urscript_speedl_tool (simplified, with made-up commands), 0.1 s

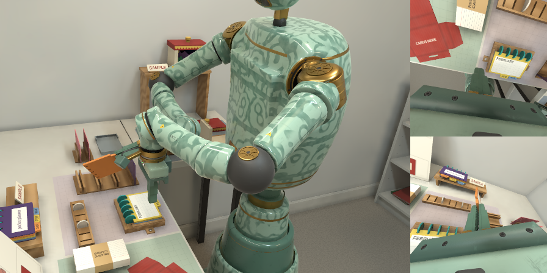R -209 580 1009, -90 36 -22, -40 -55 73, 4. L -92 608 848, 1 100 0, -40 1 92, 0. Base. Camera 1546, 3 44 90, 100 -8 0

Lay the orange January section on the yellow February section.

right: speedl(in_tool([-0.019, -0.163, -0.102, -0.25, 0.54, -0.97]), a=5)
right: rq_move(255)
left: speedl(in_tool([0.000, 0.000, 0.000, 0.00, 0.00, 0.00]), a=5)
left: rq_move(254)
set_base([0.000, 0.000, 0.00])
